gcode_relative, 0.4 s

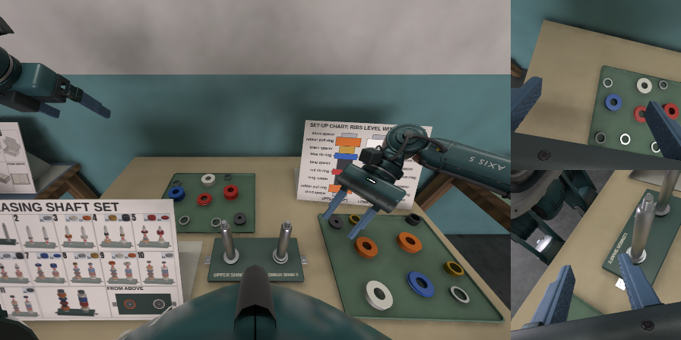R 315 -181 1030, -47 57 -68, 77 64 0, 48. L 502 409 1197, 61 0 -79, 0 -100 0, 110. Base. Head 0 41. Camera 114 0 1360, 75 0 -66, 0 -100 0

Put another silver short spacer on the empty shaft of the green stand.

T1 G91 G1 X-24.1 Y-85.8 Z-36.2 A-0.1 B-0.3 C12.4 S47.8
